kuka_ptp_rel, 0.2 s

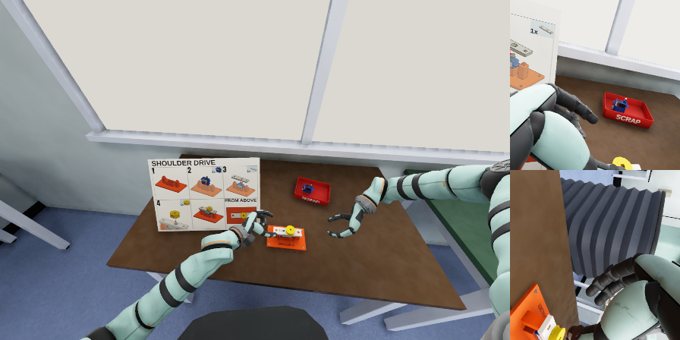R joints 76 67 -124 77 -30 86 -51, 375 -297 122, 26 72 -64, -94 34 0, 36, tips 13 15 104, 18 63 106, 3 63 106. L joints 14 17 -47 112 21 -46 95, 374 -85 163, 3 -87 -49, -100 -2 -3, 37, tips 12 -5 104, 13 -73 105, 5 -37 62. Torso joints 387. Base. Camera 84 -8 675, 73 -5 -68, -7 -100 0

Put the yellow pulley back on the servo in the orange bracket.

END
